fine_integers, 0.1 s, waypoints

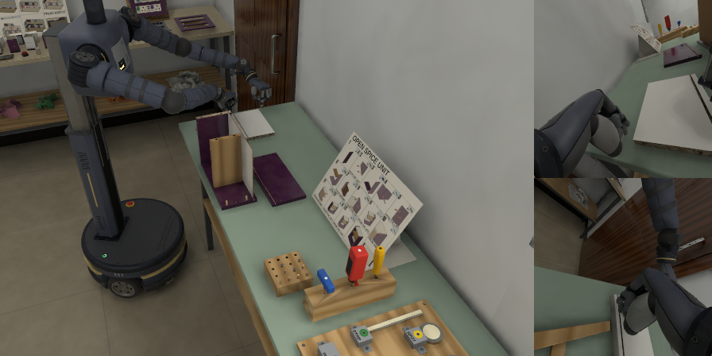R 510 194 906, 27 13 -95, 4 99 15, 0, tips 21 44 80, 17 48 125, 6 43 74, -10 40 66, -22 38 59. L 655 274 903, 17 -42 -89, -80 47 -38, 0, tips 21 -44 80, 17 -47 124, 6 -43 75, -10 -40 66, -22 -39 60. Base. Camera 889 -1740 2086, -8 78 -63, 99 11 1
51007,19416,90607,918,28597,2025,0,2125,4378,8032,1716,4797,12453,577,4347,7433,-1026,3991,6581,-2234,3828,5931,65501,27414,90321,14173,-26533,7212,0,2096,-4390,8041,1737,-4675,12417,647,-4335,7465,-952,-4006,6649,-2221,-3882,5977,0,0,0

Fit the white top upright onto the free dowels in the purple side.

51090,19385,90369,924,28566,2057,0,2123,4370,7983,1689,4774,12487,621,4290,7497,-1029,3993,6572,-2228,3829,5922,65513,27398,90247,14150,-26562,7187,0,2088,-4394,8036,1700,-4814,12488,649,-4335,7457,-954,-4006,6639,-2271,-3855,6015,1,0,10
